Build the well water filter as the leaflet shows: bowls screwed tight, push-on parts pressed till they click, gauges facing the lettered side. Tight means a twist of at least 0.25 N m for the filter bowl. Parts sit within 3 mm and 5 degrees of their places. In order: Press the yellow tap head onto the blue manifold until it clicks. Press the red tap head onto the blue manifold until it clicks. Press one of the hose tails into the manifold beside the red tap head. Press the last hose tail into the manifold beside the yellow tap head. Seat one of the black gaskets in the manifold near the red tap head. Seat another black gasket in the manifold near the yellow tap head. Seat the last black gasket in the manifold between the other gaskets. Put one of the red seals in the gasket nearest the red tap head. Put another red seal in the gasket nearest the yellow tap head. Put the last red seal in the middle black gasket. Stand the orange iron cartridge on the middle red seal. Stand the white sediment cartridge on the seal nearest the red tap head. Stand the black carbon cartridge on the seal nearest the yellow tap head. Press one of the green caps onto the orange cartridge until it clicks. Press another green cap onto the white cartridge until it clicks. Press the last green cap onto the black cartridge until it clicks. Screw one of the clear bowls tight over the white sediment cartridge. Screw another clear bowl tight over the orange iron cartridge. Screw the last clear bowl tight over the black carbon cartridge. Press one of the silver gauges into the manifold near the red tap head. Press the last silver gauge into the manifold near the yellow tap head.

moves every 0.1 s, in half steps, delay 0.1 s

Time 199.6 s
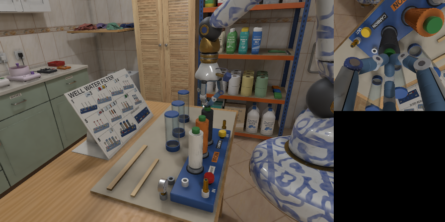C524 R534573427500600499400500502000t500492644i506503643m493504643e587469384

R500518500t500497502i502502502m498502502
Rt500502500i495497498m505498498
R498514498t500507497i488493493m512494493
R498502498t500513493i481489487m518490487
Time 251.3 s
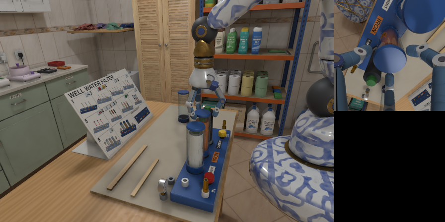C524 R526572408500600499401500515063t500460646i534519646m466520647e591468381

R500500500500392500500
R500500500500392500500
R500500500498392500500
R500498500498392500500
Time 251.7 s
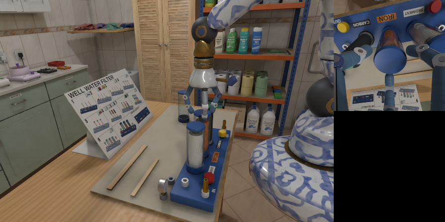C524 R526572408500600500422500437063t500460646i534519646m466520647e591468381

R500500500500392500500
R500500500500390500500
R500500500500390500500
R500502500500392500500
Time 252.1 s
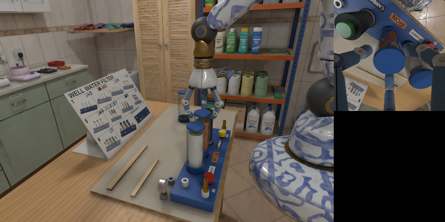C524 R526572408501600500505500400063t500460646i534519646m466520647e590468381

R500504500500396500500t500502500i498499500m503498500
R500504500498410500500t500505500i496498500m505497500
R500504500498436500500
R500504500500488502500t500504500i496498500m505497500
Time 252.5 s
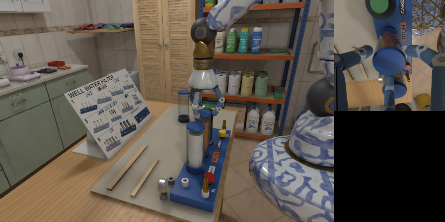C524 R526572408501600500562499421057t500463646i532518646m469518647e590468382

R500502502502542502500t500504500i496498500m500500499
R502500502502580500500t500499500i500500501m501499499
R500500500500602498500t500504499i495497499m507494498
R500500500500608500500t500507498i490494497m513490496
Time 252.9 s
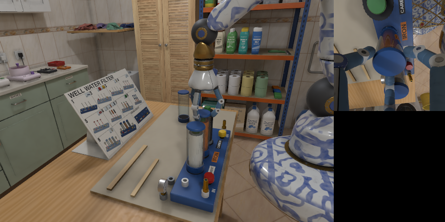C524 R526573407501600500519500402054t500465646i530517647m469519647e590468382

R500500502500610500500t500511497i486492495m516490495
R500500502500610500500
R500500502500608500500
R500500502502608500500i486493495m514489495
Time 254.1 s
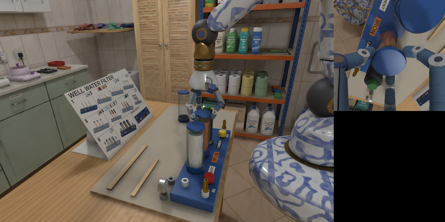C524 R526573407499600500425500567051t500466646i529516646m472518646e590468381

R500500502500610500500
R500500502500610500500
R502500502500610500500
R502500502500610500500
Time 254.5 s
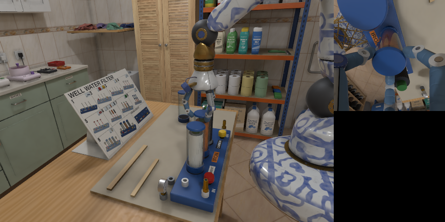C524 R526573407499600500500500600051t500466646i529516646m471518646e590468381

R502500502502608500500
R502498502502608500500
R502498502500608500500
R500500502500610500500
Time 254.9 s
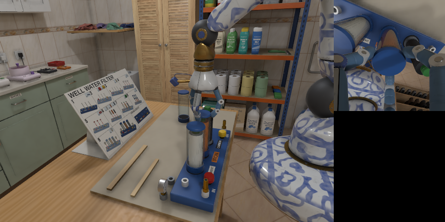C524 R526573408500600500566500575051t500466646i529516646m471517646e590468381

R500500500502608500500
R500500500502590500500
R500498500500568500500
R500498500500538500500
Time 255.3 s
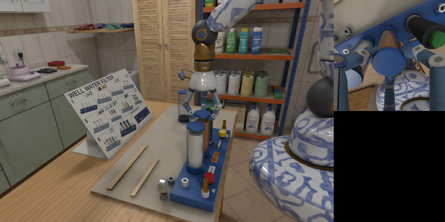C524 R526574408500600500600500506051t500466646i528516646m471517646e590468381

hold
hold
R500500500500500498500
hold
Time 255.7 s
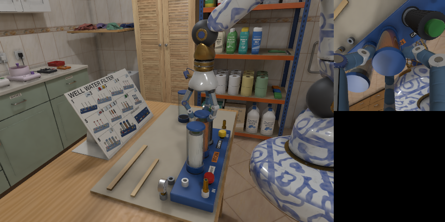C524 R526574408500600500600500501051t500466646i528516646m471517646e589468381

hold
R500498500t500508498i491496498m511493497
R500496500t500503499i497499499m504497499
Rt500499500i501500500m499500500
R500496500500496500500t500498500i501500500m499500500
R500496500500472500500t500498500i501501500m499501500
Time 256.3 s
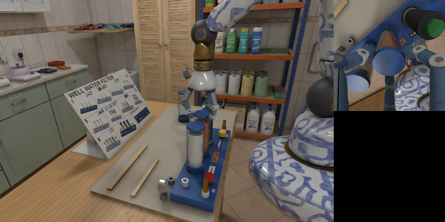C524 R526573408500600500600500502055t500464646i530517646m469518647e589468381

R500496500500444500500t500498500i502501500m498501500
R500496500500416500500t500497500i503502500m498502500
R500496502500398500500t500498500
R500498502498390500500i502501500m498501500
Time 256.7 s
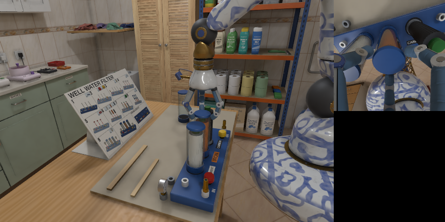C524 R526572408500600501582499558060t500462646i532518646m467520647e590468381

R500498500498388500500t500499500
R500498500500388500500i501501500
R502500500500388500500i501501500
R500500500498388500500
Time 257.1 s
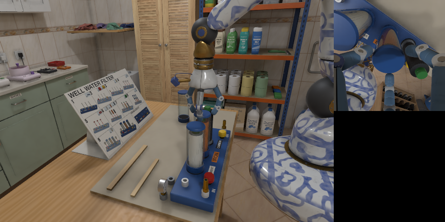C524 R526572408500600501510499599062t500461646i533519646m466520647e590468381

R500500500498390500500
R500500500498388500500
R500500500500388500500
R500500500500390500500
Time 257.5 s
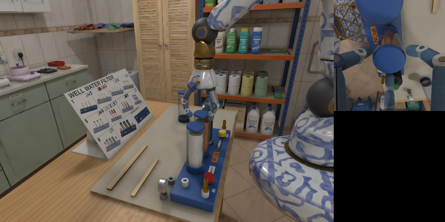C524 R526572408499600500425499566063t500461646i534520646m466520647e590468381

R500500500498390500500
R500500500498388500500
R500500500500388500500
R500498500500388500500
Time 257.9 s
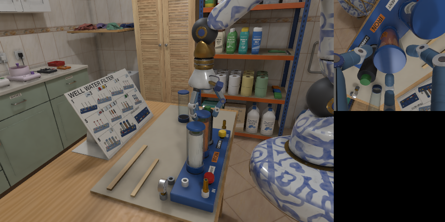C524 R526572408500600500400500498063t500461646i534520646m466520647e590468381

R500498500500388500500
R500500500500388500500
R500500500500388500500
R500500500500388500500
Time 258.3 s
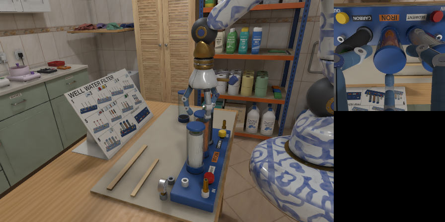C524 R526572408500600500436500423063t500461646i534520646m466520647e590468381

R500500500498390500500
R500500500498388500500
R500500500500390500500
R500502500500388500500
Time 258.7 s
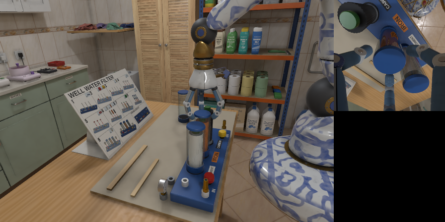C524 R526572408501600500515500401063t500461646i534520646m466520647e590468382

R500504500500392500500t500502500i498499500m503498499
R500504500500408502500t500504500i496498500m505497499
R500504500500432500500t500504500m504497500
R500504500500488500500t500504500i496498500m504498500
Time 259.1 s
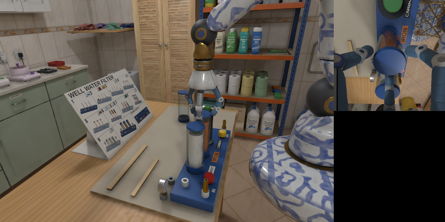C524 R526573407501600501574500433056t500464646i531518646m469518646e590468382

R500502502500542500500t500504500i496498500m499501500
R502500502500580500500t500504500i501500500
R500500500500600500500t500501499i498499499m503497499
R500500500500608500500t500505499i492496498m510493498
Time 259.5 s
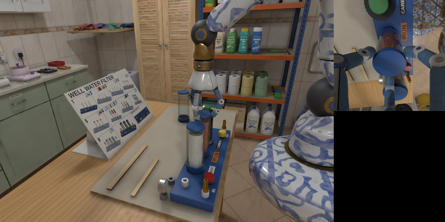C524 R526574408500600500521500402054t500466646i531517646m469518646e590468382

R500500500500610500500t500509497i485493495m515491496
R500500500500610500500t500510497i484493495
R500500500502610500500t500510497
R500500500502610498500
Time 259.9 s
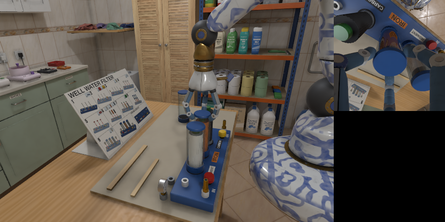C524 R526574408500600500451500413051t500468646i530516646m470517646e590468382

R500500500500610500500
R498500502500610500500m514492495
R498500502500608500500
R498500502500608500500
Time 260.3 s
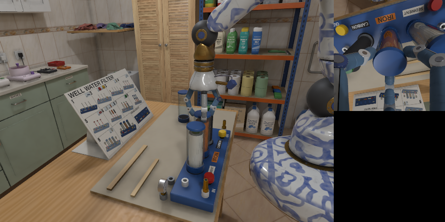C524 R526574407500600499403500477051t500467646i530516646m471517646e589468382

R500500502502610500500
R500500502502610500500
R498500502500610500500
R498500502500610500500
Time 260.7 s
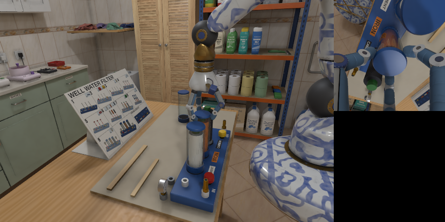C524 R526574407500600500418500557051t500467646i530516646m471517646e589468381

R500500502502608500500i484495495m513493496
R500500502502608500500
R501500504500610500500
R501498504500610500500
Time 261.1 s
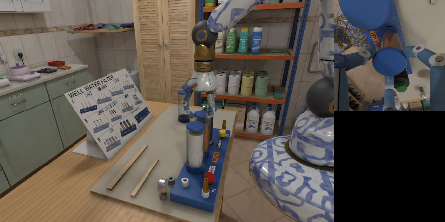C524 R526574407499600500487500599051t500467646i530516646m471517646e589468381

R501498504502608500500
R500500502502610500500
R502500502502610500500
R503500503500608500500
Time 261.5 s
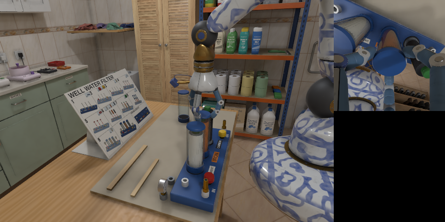C524 R526574407500600501564500577051t500467646i530516646m470517646e589468381

R502500502500606500500
R502498502502590500500
R500500502502570500500i484497496
R500500502500540500500i483499496m510489496
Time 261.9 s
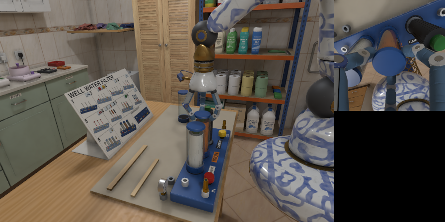C524 R526574408500600501598500520051t500467646i530513646m474522646e589468381

R502498502500514498500i484501496m508485496
Ri483502496m507482496
R502500500500502500500i484503496m506481496
hold
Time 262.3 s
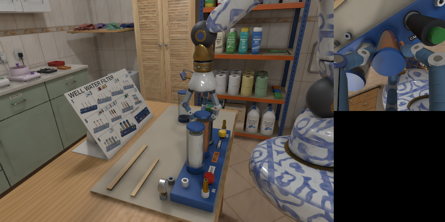C524 R526574408500600501599500515051t500466646i529513646m474522646e589468381

Rt501511497i483503496m505481496
R500498500500506500500t501513496i482502496m507480495
R500498500500518500500t501514496i481501495m507478494
R500500500500532500500t501514496
